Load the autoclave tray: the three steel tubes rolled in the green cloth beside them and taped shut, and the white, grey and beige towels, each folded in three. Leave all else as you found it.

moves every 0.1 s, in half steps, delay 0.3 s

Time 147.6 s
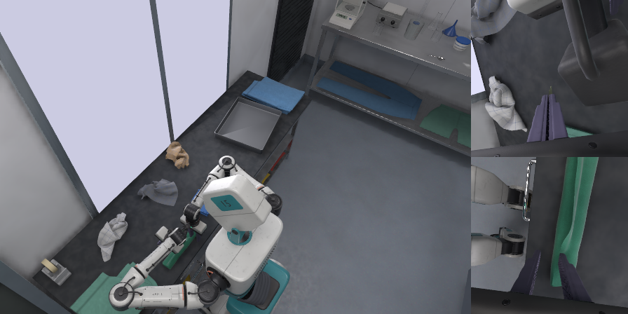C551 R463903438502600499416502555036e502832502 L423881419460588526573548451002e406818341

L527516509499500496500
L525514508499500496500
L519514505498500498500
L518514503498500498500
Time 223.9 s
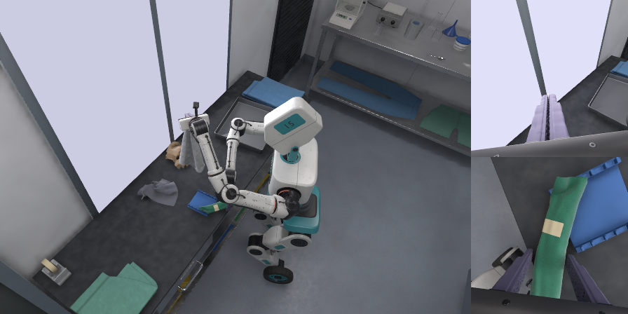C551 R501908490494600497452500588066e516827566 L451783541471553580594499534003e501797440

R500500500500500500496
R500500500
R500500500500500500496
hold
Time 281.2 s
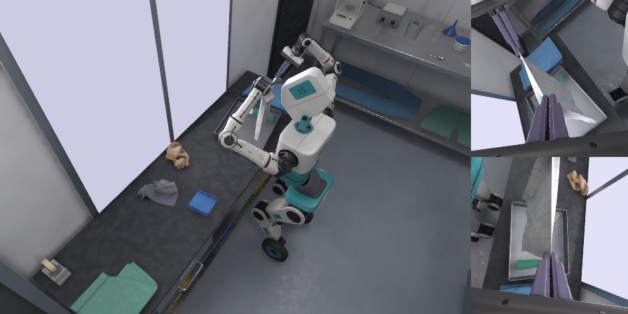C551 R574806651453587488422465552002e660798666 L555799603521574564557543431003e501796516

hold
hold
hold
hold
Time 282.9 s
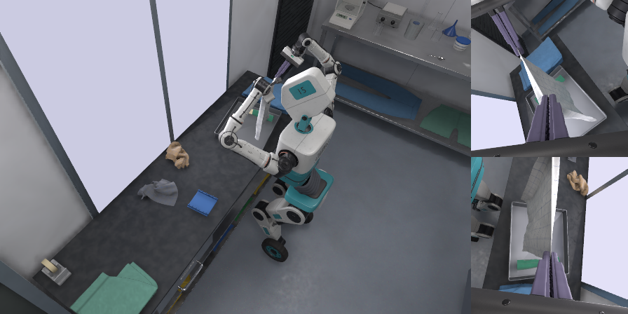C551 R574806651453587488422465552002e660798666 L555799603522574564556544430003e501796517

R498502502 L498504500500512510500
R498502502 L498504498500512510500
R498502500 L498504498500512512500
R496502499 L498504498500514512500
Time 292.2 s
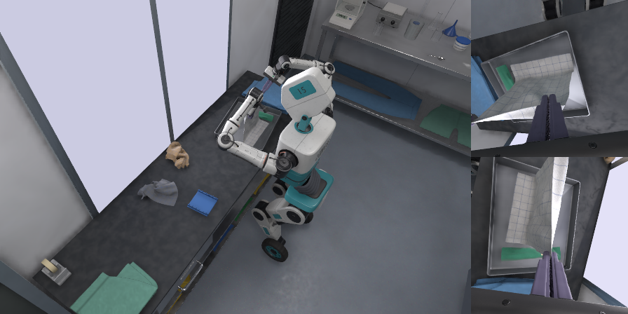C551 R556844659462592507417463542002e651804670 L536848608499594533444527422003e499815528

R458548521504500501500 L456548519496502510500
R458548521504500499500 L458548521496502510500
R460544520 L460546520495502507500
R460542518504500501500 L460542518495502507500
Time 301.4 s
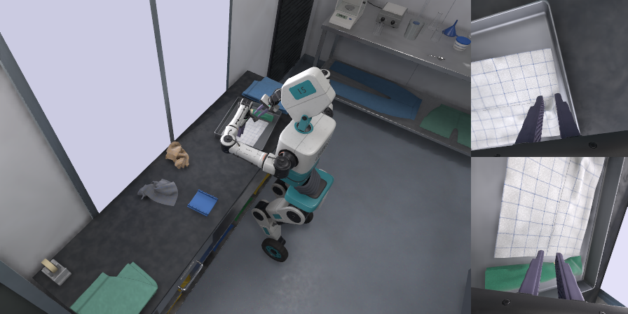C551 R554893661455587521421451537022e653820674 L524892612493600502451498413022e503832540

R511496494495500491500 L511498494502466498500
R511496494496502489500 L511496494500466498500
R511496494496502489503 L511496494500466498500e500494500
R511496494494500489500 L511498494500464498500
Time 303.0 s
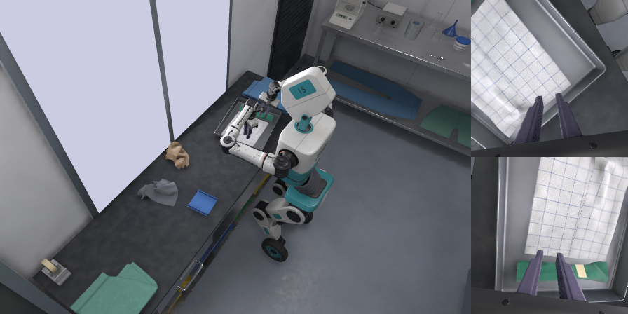C551 R563890655484598507411483543025e645814674 L535889606497600500553501415027e503834540

R507496495495502491500 L509498495500472498500
R507496495497500491500 L509498495500474498500
R507500495497500491500 L509500495500474498500
R507498497497500493500 L507498497500476500500
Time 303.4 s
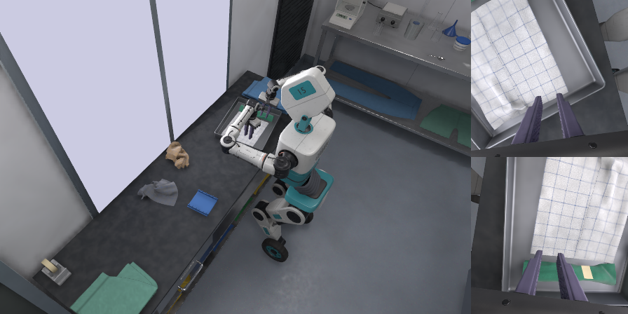C551 R565890654490599504411489544028e643814673 L537889606498600500569501428028e503834540

R505498497497500495500 L507500497500480500500
R505498497497500495500 L507500497500484498500
R504498499497500495500 L507500497500484498503
R504500499499500496500 L504498499500486500500
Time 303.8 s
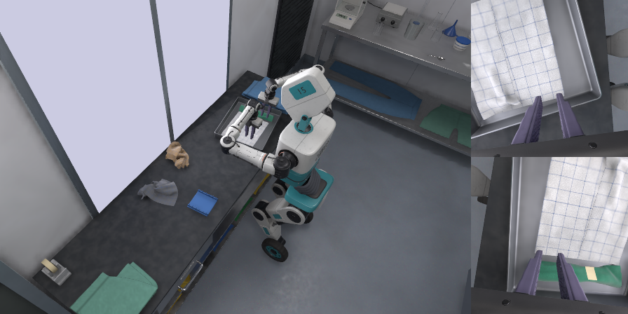C551 R566889653496600502410496544028e641812673 L538889605499600500583501445028e503834540

R504500499 L504498499500490500500
hold
hold
hold
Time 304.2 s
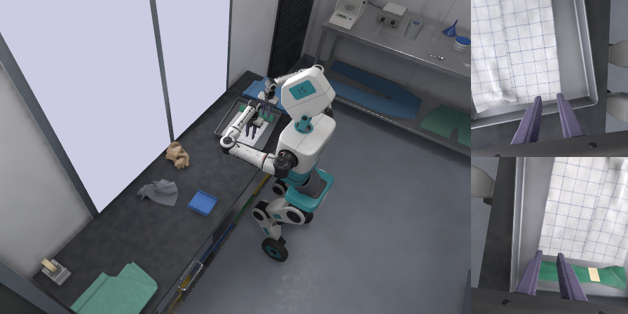C551 R567889653499600500410499544028e640812673 L540888604500600500589500454031e503835540

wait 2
R500512498500502500500 L500514498
R502526498 L501528496500502500497
R504538499500504500500 L503536494500504500500
R504542499500504500500 L503540494502504502500
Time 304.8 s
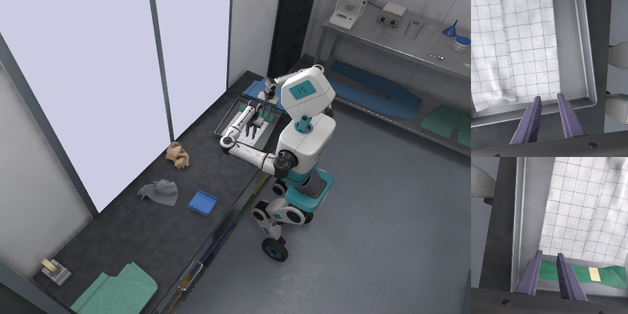C551 R567889653499600500411499545028e640812673 L540889604500600500589500455031e503835540

R505542497500504500500 L503542494502504502500
R504542499500504502500 L501542494500504500500
R504536501 L501536496
R504528499500502500500 L500530498500502500500
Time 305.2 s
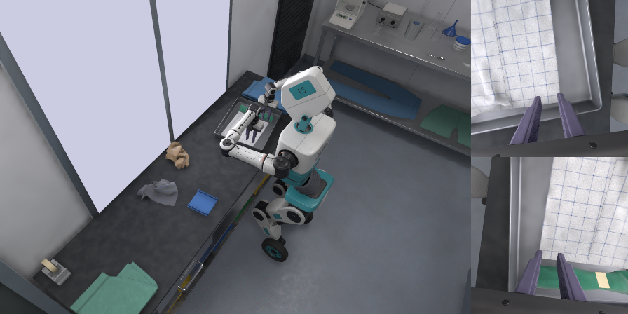C551 R568897652500600500412500547028e639815674 L541897603499600501588501453028e503839539

R500520500 L500522498
R500516500 L500514498
R500510500 L500510500
R500506500 L500506500
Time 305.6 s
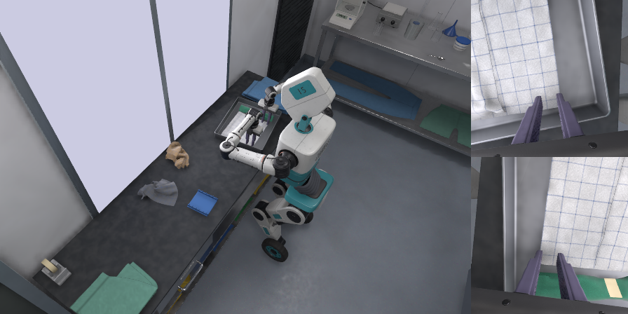C551 R569904652499600500413499549028e639818674 L541904602499600500587501451028e503843538

R500504500 L500504500
hold
R500500500500500500497
hold
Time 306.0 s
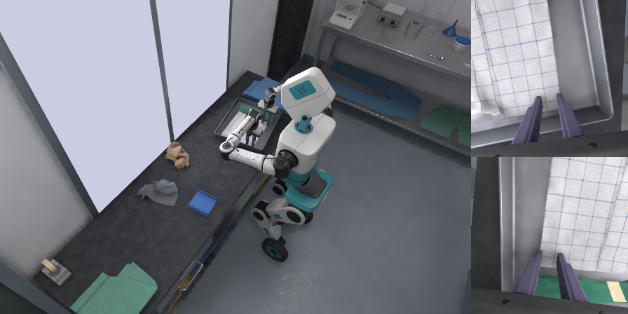C551 R569906652499600500413499549028e639819674 L541906602499600500587501451028e503844537

hold
hold
hold
hold
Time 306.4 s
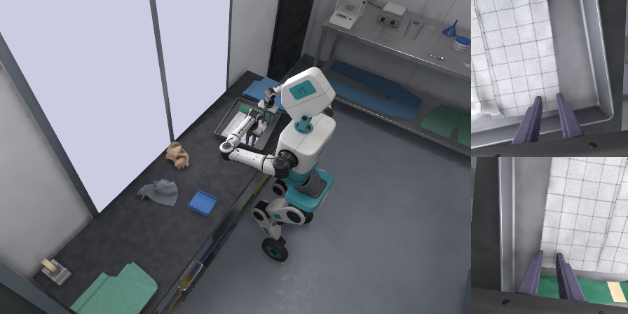C551 R569906652499600500413499549025e639819674 L541906602499600500587501451028e503844537

R500502500
R500506500500500500503 L500504500
R500510500 L500508500
R500512500 L500508500
R500516500500500500500 L500508500
hold
R502514500
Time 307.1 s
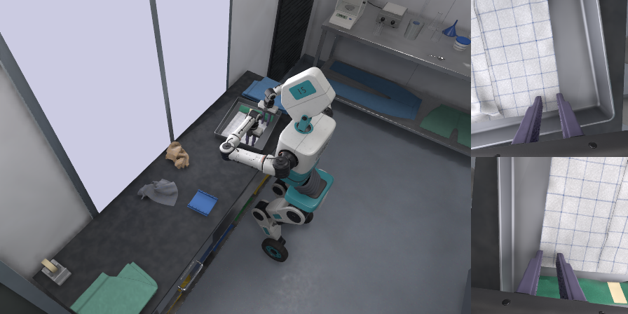C551 R569907652499600500413499549028e638819674 L541907602499600501587501451028e503845537

R502512500 L500510500
R502512500500500500495 L500508500500500500496
R500510500
hold
hold
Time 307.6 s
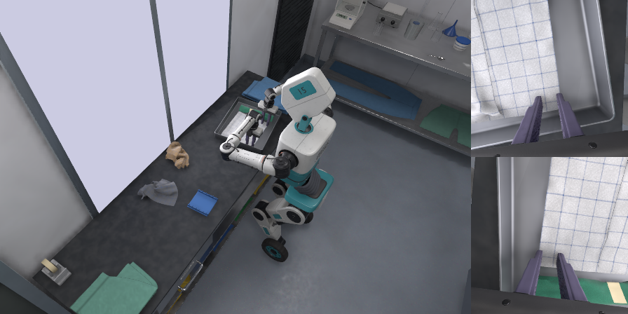C551 R569907652499600500413499549028e638819674 L541907602499600501587501451028e503845537

L498506502
hold
R500510500500500502496 L498508500500500502496
L498508500
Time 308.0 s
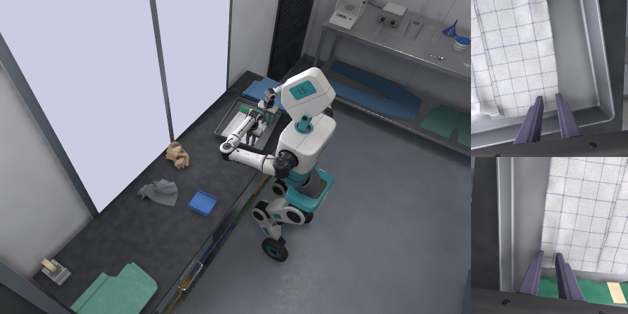C551 R569907652499600501413499549024e638819674 L541907602499600501587501451024e503845537

L498508500500500500497
L498508500500500500490
R500512502500500500496 L498506500500500500497
R498512502 L498506502500500500505
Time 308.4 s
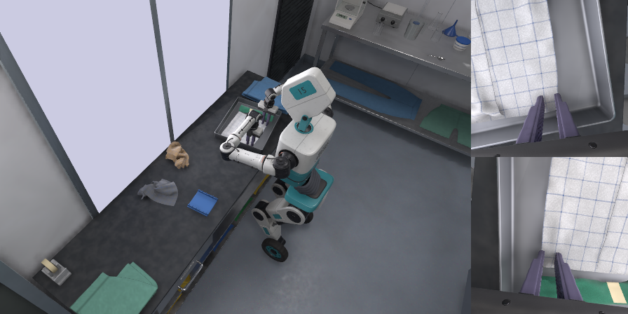C551 R569907652498600501413498549020e639820674 L541907602499600501587501451018e503845537

R498510502 L498508502
hold
hold
hold
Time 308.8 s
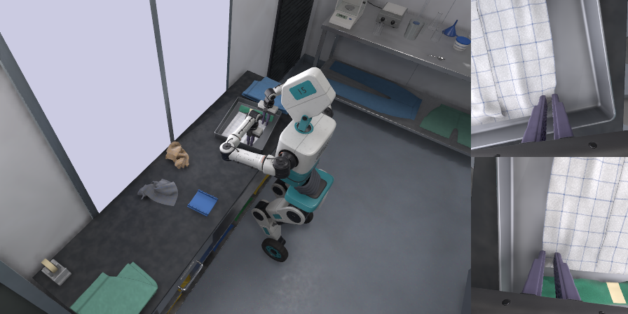C551 R568907652499600501413499549017e638820674 L540907602499600501587501451011e503845537

R500512502500500500495 L498508500498500500496
hold
R500510502
hold
hold
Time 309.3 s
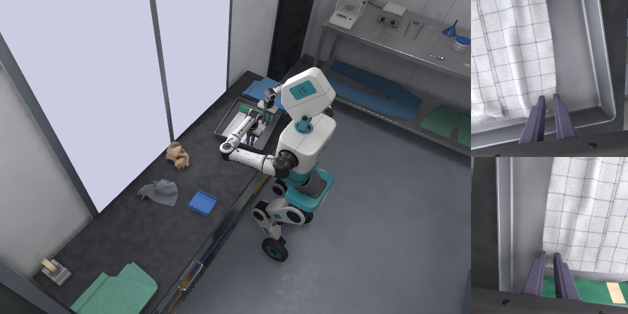C551 R568907652499600501413499549017e638820674 L540907603499600501587501451016e503845537

hold
R500510502500500500496 L498508500500500500497
R500512502500500500504 L498506500500500500505
L498508500
R500510500 L498508500500500502514
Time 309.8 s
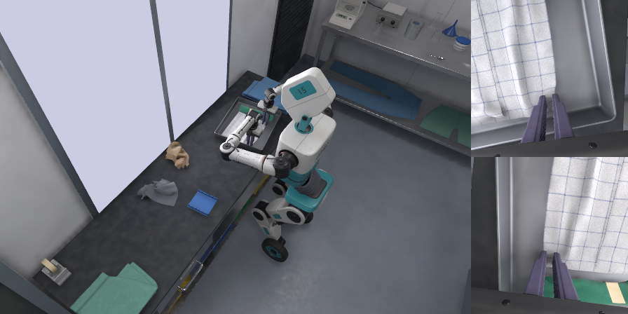C551 R568907652499600501413499549013e638820674 L540907603499600501587501451012e503845537

R500510502500500500504 L498508500500500502497
hold
R500510502500500500504 L498508500498500500493
L498508500
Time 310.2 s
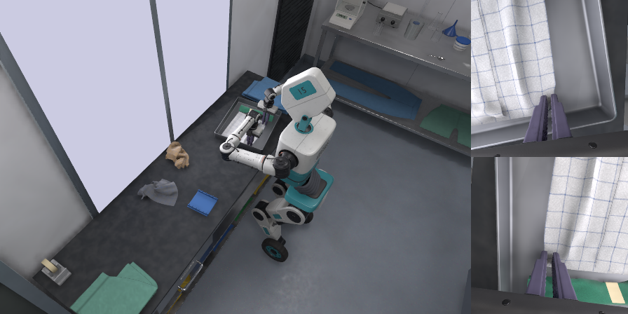C551 R568907652499600501413499549010e638820674 L540907603499600501587501451008e503845537

hold
R500512500 L498508500500500500505
R500512502500500500490 L498508500500500500495
R500510502
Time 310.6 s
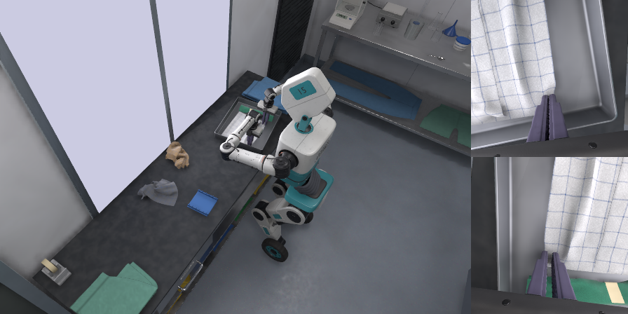C551 R568907653499600501413498549009e638820674 L540907603499600501587501451002e503845538

L496510499
hold
hold
R502512502
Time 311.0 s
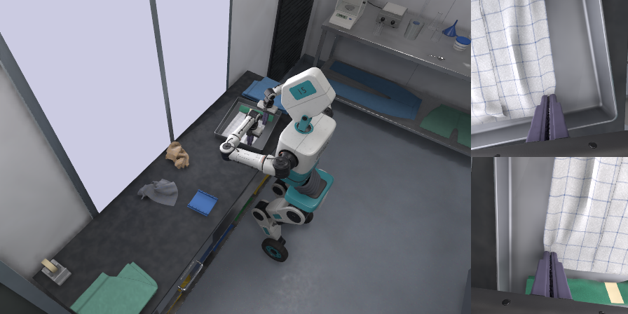C551 R568907653498600501413498549002e638820674 L540907603499600501587502451002e503845537

hold
L498508500
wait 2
R500506502 L496504499
R500502502498500498500 L496498499
R497496504 L494492501498500500500
R495490503500500498500 L494486501
R493482505 L493482503
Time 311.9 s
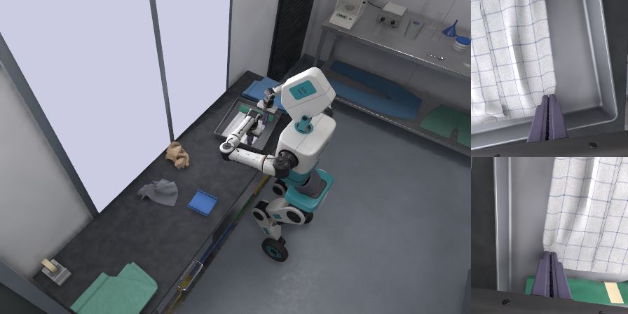C551 R568907653498600500413498549002e638820674 L540907603499600501587501451002e503845537

R493480507 L493480505
R491478507 L491478507
R486478508 L487478506498500500500
R484476509500500498500 L485476508
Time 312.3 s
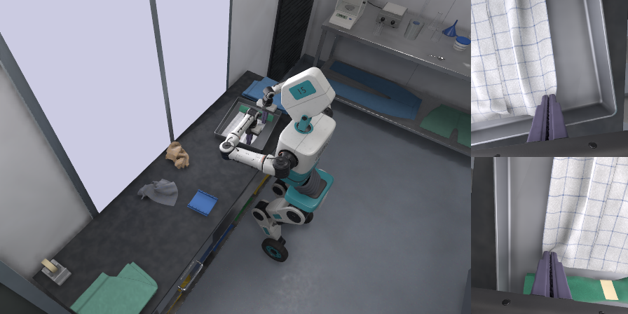C551 R566904653500600500413500549002e637819674 L538904603499600500587501451002e503843538

R482476511 L482476509
R477474514 L478474512
R473472518 L471472515498500498500
R466472521498500498500 L466472519
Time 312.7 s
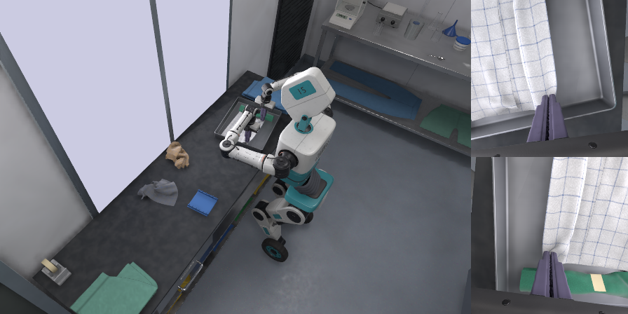C551 R563899655500600500413500549002e635817674 L536898605500600500587500451002e503840538

R462474522 L462474522
R459480524500500498500e461488491 L462480522500500500500
R461486524e461486489 L462484520
R464494522500502498500e463498492 L464494518498500498500
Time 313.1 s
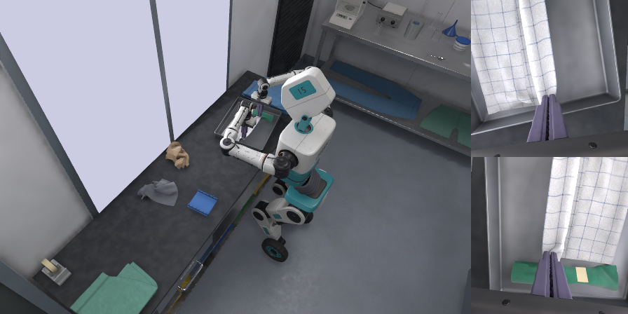C551 R557893659502600499413502549002e630815673 L529892609501600499587498451002e503837539

R466502521e465504492 L466502519
R468510521 L468508519
R468510519500500500500 L469510517
R469510517 L471510517500500500500
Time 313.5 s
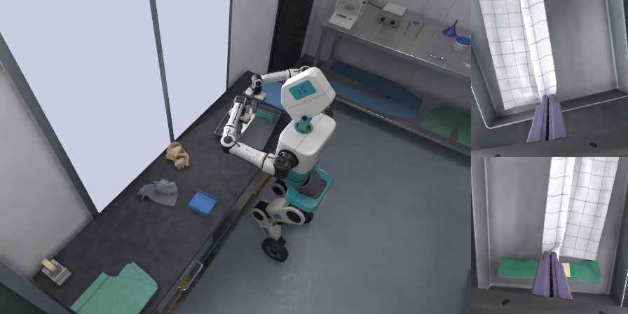C551 R548890663503600498413504549002e622814671 L521890613503600498587496451002e504834541

R471514517500500498500 L471514515
R473518518 L473518516500500500500
R475522516 L473522516500500500500
R477526516 L476526512
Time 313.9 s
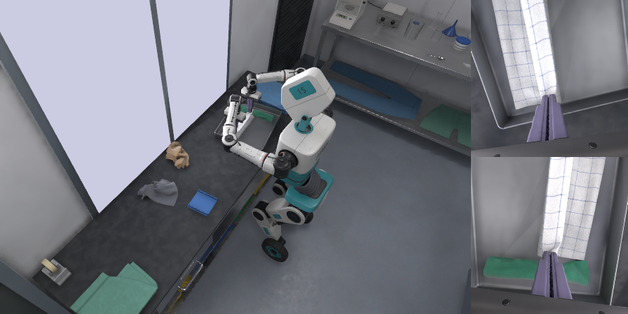C551 R541892667504600498413505549002e614815669 L514892617503600498587496451002e506834544

R480530513500500498500 L480530509500500500500
R484532509 L485532508
R488532508 L489532506500500500500
R493530507 L491530505
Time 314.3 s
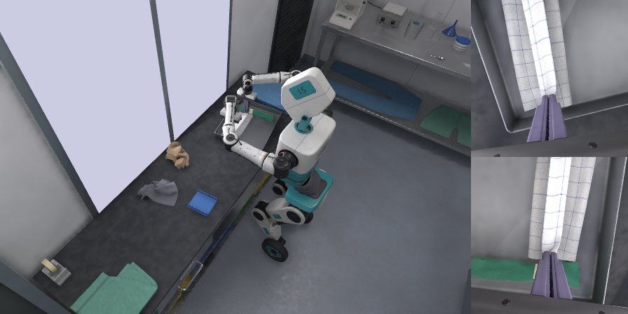C551 R536897670505600497413505549002e608819667 L509897620504600498587495451002e507836546

R495524503 L493524503
R498514502 L496514501
hold
L500500500498500500500
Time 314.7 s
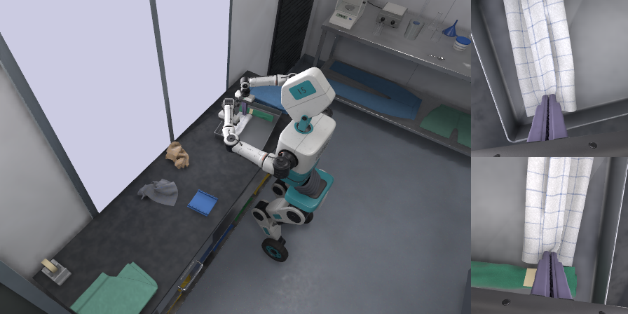C551 R533904672506600497413506549002e603823665 L507904621504600498587495451002e509839548

hold
hold
hold
R497494504e494492497 L496494501502500500500
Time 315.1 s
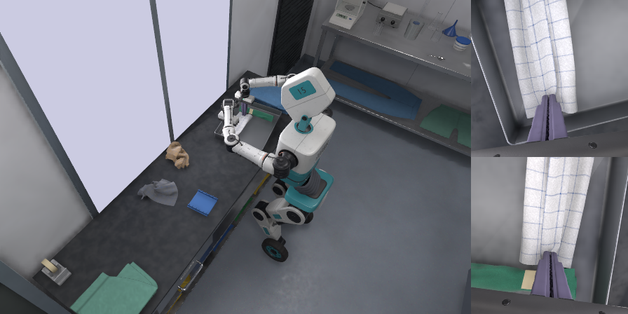C551 R533905672505600498413506549002e603824665 L506905621505600497587495451002e509840548

R493486505e493490495 L491488503502500502500
R489482504500498500500e491488492 L489484504501500504500
R489482504e493492493 L489484506501500504500
R489482506 L489486506
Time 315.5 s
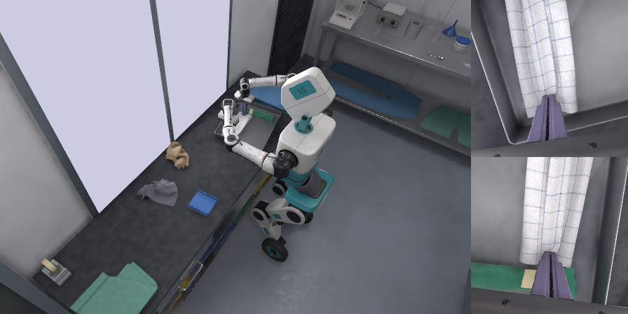C551 R533904672505600497413506549002e603824665 L506904621504600498587495451002e509839548

R489488506 L489490506502500502500
R486498508502500500500 L487498506
R486506508 L485504506
R486510508 L485510508
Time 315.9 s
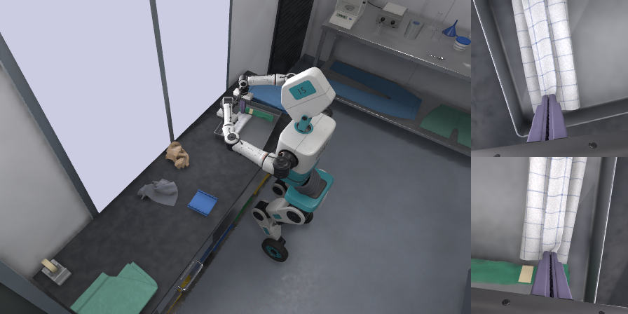C551 R530900673505600497413506549002e600822663 L503901623502600499587498451002e509837549

R488512508 L486512508
R491512507 L489512506
R493510505 L491508505
R495506503
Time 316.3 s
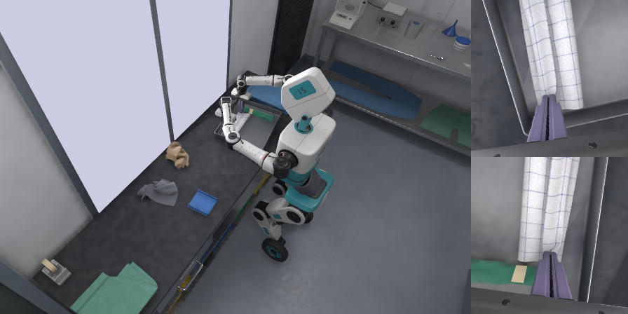C551 R527902675505600498413506549002e597823661 L500902624502600499587498451002e511837550

L498502500
hold
hold
L500500500
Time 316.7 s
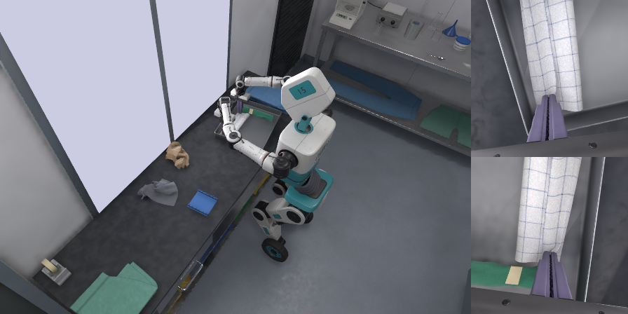C551 R526903675505600498413505549002e595825660 L499903625501600500587499451002e512838552

hold
R502494500 L502494500
R504484499498500498500 L505486497498500498500
R507476497 L507476495497500495500
R509470495497498495500 L507470495497500495500e502480502
R511466496497498493500 L509466493497500495500e500478502
R511466494497498491500 L512468492497498493500e499482504
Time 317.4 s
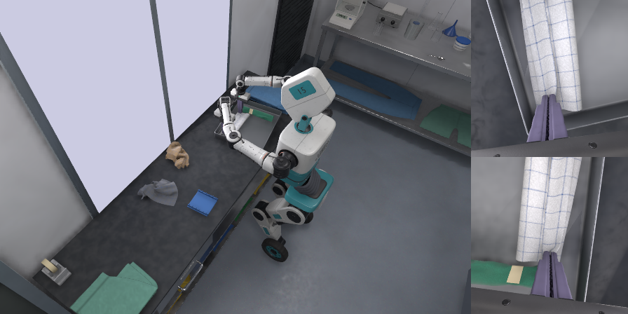C551 R526902675506600497413506549002e595824660 L499902625502600499587498451002e512837552

R516470491495498491500 L516470491495498491500
R522472488494500489500 L523472486494498489500
R531474485494500485500 L529474483491500484500
R536474478493498483500 L536474478489500480500
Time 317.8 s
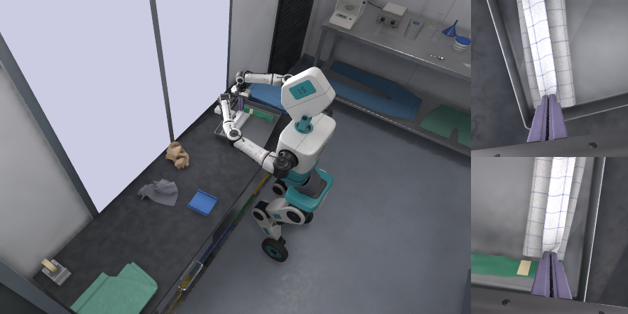C551 R528895674510599496412511547002e595821659 L501895624506600498587493452002e512833552

R541476476491498480500 L543476475490498478500
R543478477489498480500 L543478473490498478500
R538480478491498480500 L539482476489500480500
R531484483492500485500e495492495 L532484481491500484500
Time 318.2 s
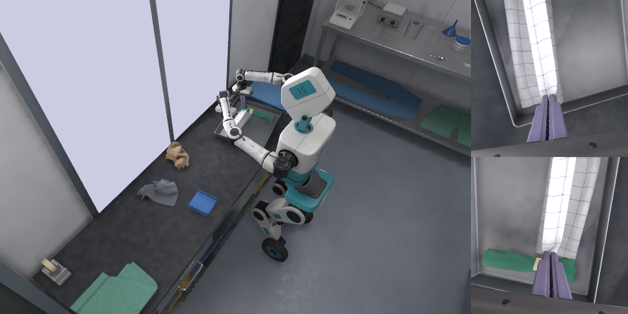C551 R535889671519598491414521546002e594819659 L508889620518598492586480453002e513831553

R520490489496500489500 L520490487494500489500
R509496495 L509496493497500495500
hold
hold
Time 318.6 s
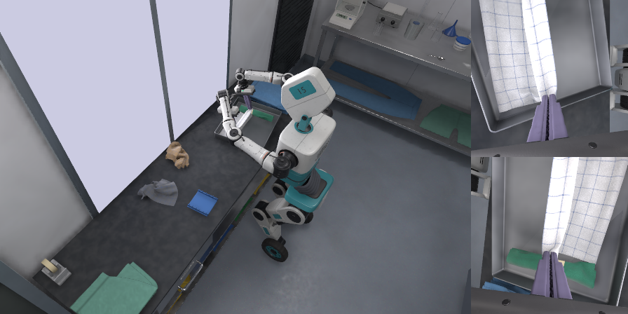C551 R543885666532593485417535543002e594818658 L516885616532594486583465456002e513832553

hold
hold
R513506494503500507500 L511506494501500506500e483496479
R526514488506500511500 L524512488504498511500e468498464
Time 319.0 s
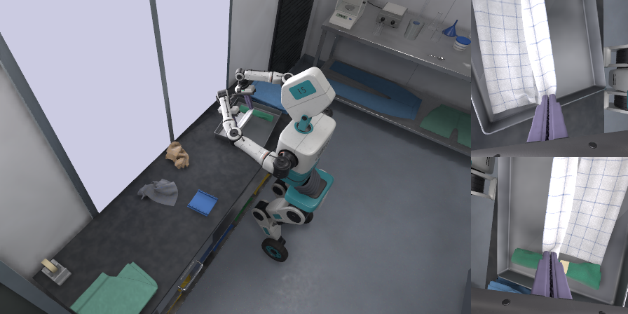C551 R544884666534593485418538543002e594818658 L517884615534593485582463456002e513832553

R535516484507498517500 L536518482508498515500e463506455
R538518480507498517500 L541520476507498517500
R538520478507498517500 L543522477507498517500
R538524480505498517500 L540524478508498515500
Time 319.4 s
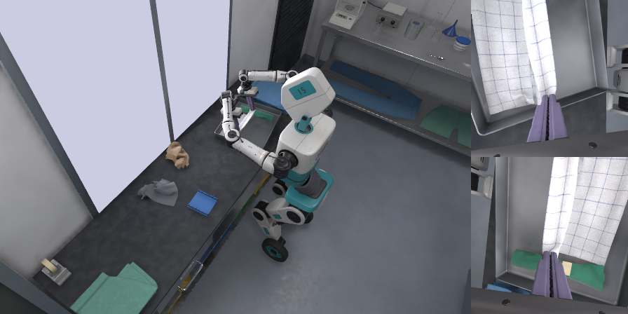C551 R548886664529595488416531544002e600816662 L521886613528595487585469456002e509832549

R536524482505498517500 L536524478508500514500
R531526483506500515500 L534526479506500513500
R529528485506500513500 L534528481504498513500
R529530485504498511500 L531530483504498511500
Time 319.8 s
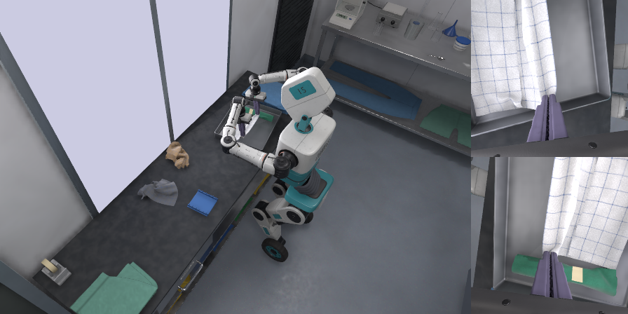C551 R556891660516599493412517544002e618815670 L530891609515599493588483456002e504835541

R527528484505498509500e539506507 L529528485505498509500
R525526486503498507500e534502504 L527526484503498509500
R522522488503498507500 L527524486503498507500
R522522490 L527522486
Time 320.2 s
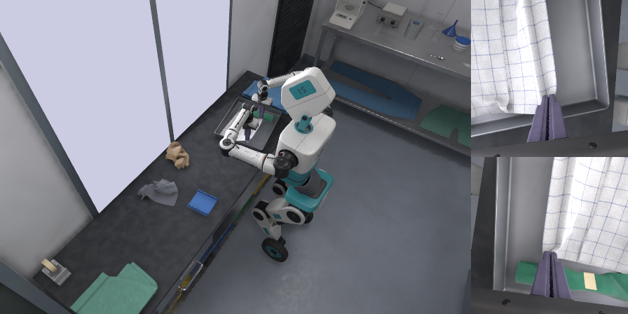C551 R561896657507600497410507543002e630817673 L536896605507600497590493456002e503837538

R522520490502498502500 L525520486502500502500
R520520491502498502500 L522520488501498504500e502500502
R517516493 L518516489e503500505
R511512494502498502500 L514510492
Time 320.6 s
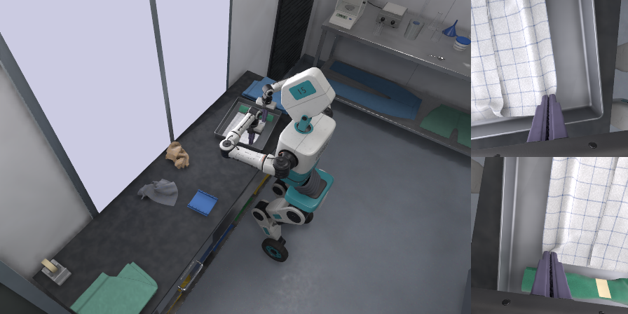C551 R567902654502600499409502542002e636819674 L543902602502600500590498458002e503840538

R507506497 L507506495
R502502500500500500500 L502502498
hold
hold
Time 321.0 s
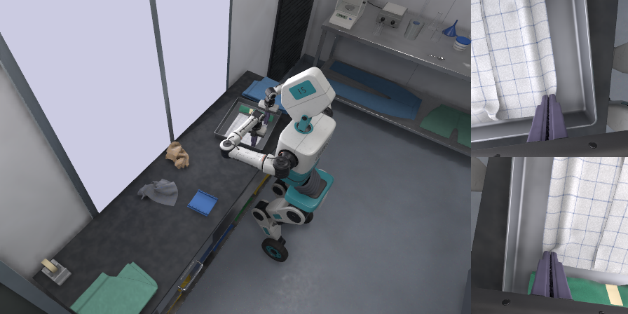C551 R570905652500600500409500541002e640820675 L547905600500600500591500458002e503841538

R498490502 L496492501
R493482503 L491482503
R491476505 L487476504
R489474506 L485474506
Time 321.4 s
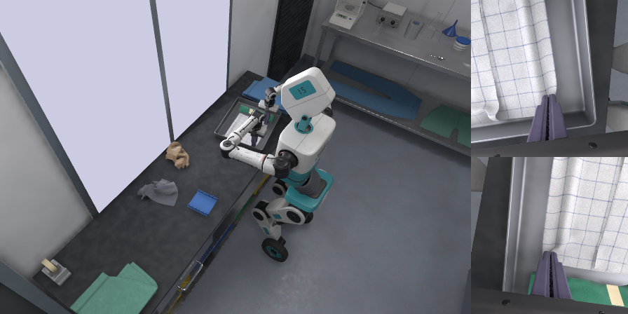C551 R570905652500600500409500541002e640820675 L547905600501600500591500458002e503841538

R484470509 L482470509
R478470512 L478468512
R471470513 L474470512
R469472515 L469472513
